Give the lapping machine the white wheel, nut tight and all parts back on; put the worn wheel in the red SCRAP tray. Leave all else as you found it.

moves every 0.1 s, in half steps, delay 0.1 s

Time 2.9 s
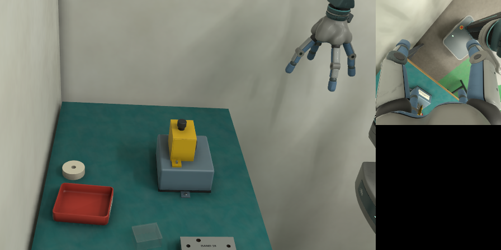C533 R618652570500600500509500400160t500407658i593500658m500593658r407500658e681596546

hold
B504500500
B515500500
B530500500
B544500501
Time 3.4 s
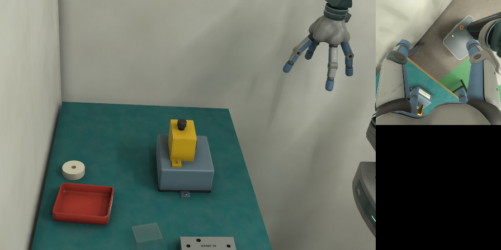C533 R612652569499600500509500400160t500407658i593500658m500593658r407500658e674596545

B553500501
B557500501
B556500501
B552500501
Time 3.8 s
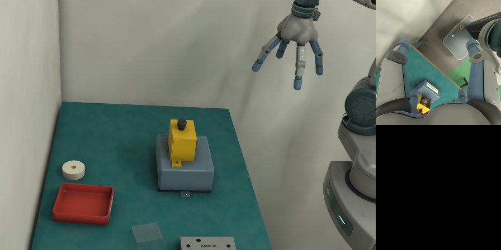C533 R587652567500600500509500400160t500407658i593500658m500593658r407500658e651596543

B543500501
B531500500
B516500500
hold
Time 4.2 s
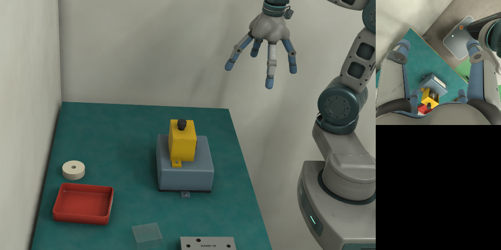C533 R573652565500600500509500400160t500407658i593500658m500593658r407500658e636596542

hold
hold
hold
R490500491500522500500t500507500i493500500m500493500r507500500
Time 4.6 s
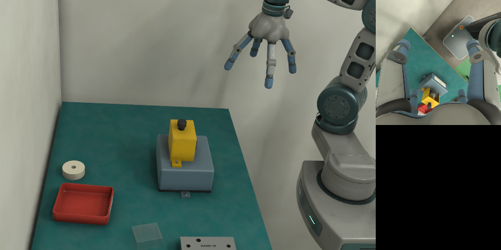C533 R573652565500600500509500400160t500407658i593500658m500593658r407500658e637596542

R480500481500546500500t500512500i488500500m500488500r512500500
R468502470500570500500t500511500i489500500m500489500r511500500
R459502464500586500500t500511499i489500499m500490499r511500499
R456502461500596500500t500511500i489500500m500489500r511500500
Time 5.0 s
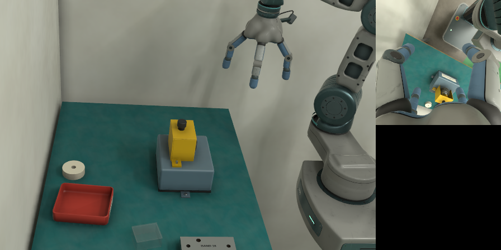C533 R567652560500600500463500407142t500420658i581500658m500581658r419500658e634596541

R454502461500598500500t500511500i489500500m500489500r511500500
R456502461500600500500t500512500i488500500m500489500r511500500e474500504
R456502459500600500500t500511500i489500500m500489500r511500500e473498510
R456502459500600500500t500511500i489500500m500489500r511500500e468498507
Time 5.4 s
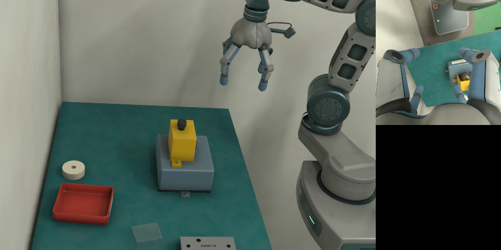C533 R558653551500600500411500455114t500435658i567500658m500568658r432500658e629596542

R454502459500598500500t500512500i489500500m500489500r511500500e463498500
R454502461500598502500t500512500i489500500m500489500r511500500e462498495
R456502461500600502500t500512500i489500500m500489500r511500500e461498493
R456502461500600500500t500512500i488500500m500488500r512500500e459498491
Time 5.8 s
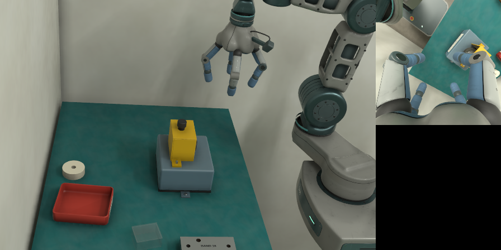C533 R549653543500600500403500525087t500449658i555500658m500555658r445500658e620596541

R454502459500600500500t500512500i488500500m500488500r512500500
R456502461500600500500t500511500i487500500m500487500r513500500
R456502461500600502500t500506500i489500500m500488500r512500500
R456502461500600502500t500503500i494500500m500494500r506500500e459498482
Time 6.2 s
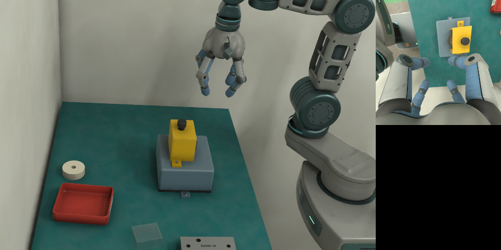C533 R539654535500600500445500583059t500463658i541500658m500541658r459500658e611595537

R454502459500600502500t500502499i498500499m500498499r502500499e458498484
R456502461500600502500t500501500i498500500m500498500r502500500e457500480
R456504459500598500500e456500476
R458506460500596500500m500498500e458500476
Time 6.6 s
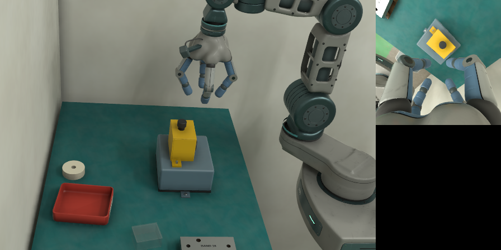C533 R530654526500600500513500599055t500464658i537500658m500537658r463500658e601595533

R461510464500590502500i499500500r501500500
R469514472500570502500
R480516481500548500500
R490512491500524500500
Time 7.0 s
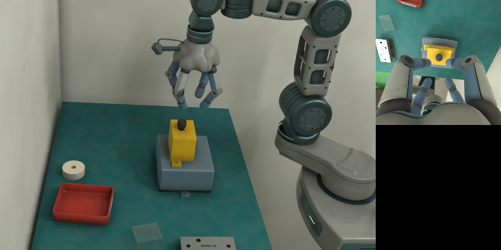C533 R523657520500600500563500578054t500464658i537500658m500537658r464500658e594595529

R497504497500508502500
R500500500
hold
hold
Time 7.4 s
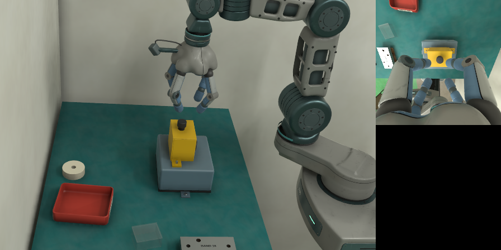C533 R523658520500600500564500577054t500464658i537500658m500537658r464500658e594595528

hold
R491516504t500505500i494500500m500495500r506500500
R482534508500502500500
R484552507t500506500i494500500m500495500r506500500
R494562501t500506500i494500500m500495500r506500500
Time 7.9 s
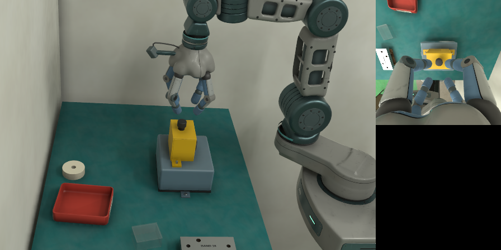C533 R520662520500600500564500576046t500468658i532500658m500533658r468500658e592596528

R500558500t500506500i494500500m500495500r506500500
R502548500t500506500i494500500m500495500r506500500
R502526500t500506500i494500500m500495500r506500500
R500508500500500500500t500506500i494500500m500495500r506500500
